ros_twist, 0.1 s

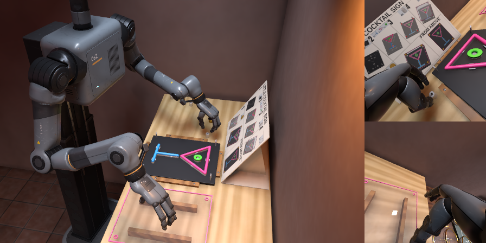R 481 -335 170, 0 1 -100, 97 -26 0, 96, tips 17 -13 122, 29 106 123, 6 107 125, -18 107 121. L 455 272 58, -1 -1 -100, -100 7 1, 30, tips 17 -24 123, 26 -70 124, 6 -70 125, -13 -41 67. Base. Camera 798 -937 1006, -29 75 -59, 93 37 1

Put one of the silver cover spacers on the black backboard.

right_twist: {linear: {x: 0.000, y: 0.000, z: 0.000}, angular: {x: 0.00, y: 0.00, z: 0.00}}
right_gripper: {position: 0.096}
right_thumb: {thumb_x: 0.000, thumb_y: 0.000, thumb_z: 0.000}
right_index: {index_x: 0.000, index_y: 0.000, index_z: 0.000}
right_middle: {middle_x: 0.000, middle_y: 0.000, middle_z: 0.000}
right_ring: {ring_x: 0.000, ring_y: 0.000, ring_z: 0.000}
left_twist: {linear: {x: -0.001, y: 0.001, z: -0.115}, angular: {x: 0.00, y: 0.00, z: 0.00}}
left_gripper: {position: 0.030}
left_thumb: {thumb_x: 0.000, thumb_y: 0.000, thumb_z: 0.000}
left_index: {index_x: 0.000, index_y: 0.000, index_z: 0.000}
left_middle: {middle_x: 0.000, middle_y: 0.000, middle_z: 0.000}
left_ring: {ring_x: 0.000, ring_y: 0.000, ring_z: 0.000}
cmd_vel: {linear: {x: 0.000, y: 0.000}, angular: {z: 0.00}}
